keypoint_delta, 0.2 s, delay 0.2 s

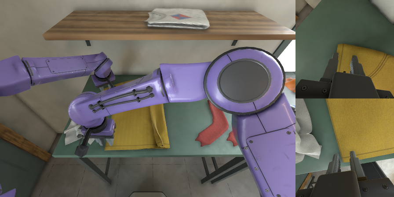R -160 482 213, 0 100 0, 100 0 -1, 26. L -226 478 507, -20 92 32, 85 0 52, 31. Base. Head 0 48. Camera 513, 0 74 67, 100 0 0

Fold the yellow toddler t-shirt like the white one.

R500518500 L501519500 B500500500
